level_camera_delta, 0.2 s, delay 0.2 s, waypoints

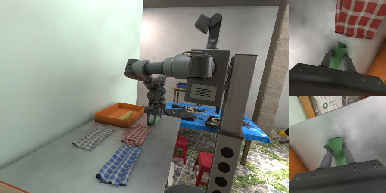R 148 432 1248, 0 100 -1, 93 0 -36, 36. L 83 431 1075, 0 100 1, -93 0 37, 35. Base. Camera 452, 2 21 98, 100 -8 0

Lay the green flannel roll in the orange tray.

R500500500500500500494 L500500500499500501494 B500500500
